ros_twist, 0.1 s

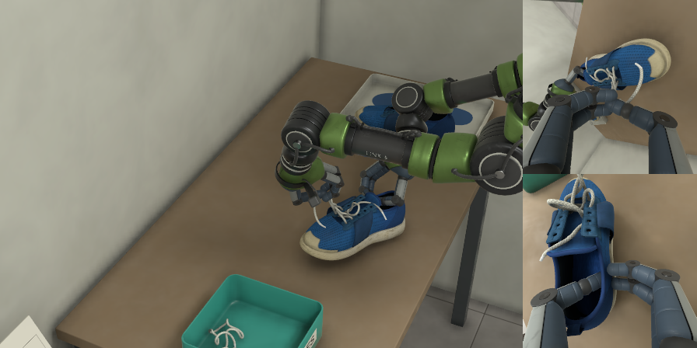R 485 16 57, 37 55 -75, 83 -56 0, 1, tips 0 -11 127, 12 5 129, -12 8 131. L 531 158 161, -25 -56 -79, 73 42 -54, 0, tips 0 3 129, 12 0 129, -12 -2 132. Base. Camera 23 1437 1213, 37 -72 -59, -89 -45 -1

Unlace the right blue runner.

right_twist: {linear: {x: 0.000, y: 0.000, z: 0.000}, angular: {x: 0.00, y: 0.00, z: 0.00}}
right_gripper: {position: 0.000}
right_thumb: {thumb_x: 0.000, thumb_y: 0.000, thumb_z: 0.000}
right_index: {index_x: 0.000, index_y: 0.000, index_z: 0.000}
right_middle: {middle_x: 0.000, middle_y: 0.000, middle_z: 0.000}
left_twist: {linear: {x: -0.004, y: 0.009, z: 0.012}, angular: {x: 0.00, y: 0.00, z: 0.00}}
left_gripper: {position: 0.000}
left_thumb: {thumb_x: 0.000, thumb_y: 0.000, thumb_z: 0.000}
left_index: {index_x: 0.000, index_y: 0.000, index_z: 0.000}
left_middle: {middle_x: 0.000, middle_y: 0.000, middle_z: 0.000}
cmd_vel: {linear: {x: 0.000, y: 0.000}, angular: {z: 0.00}}
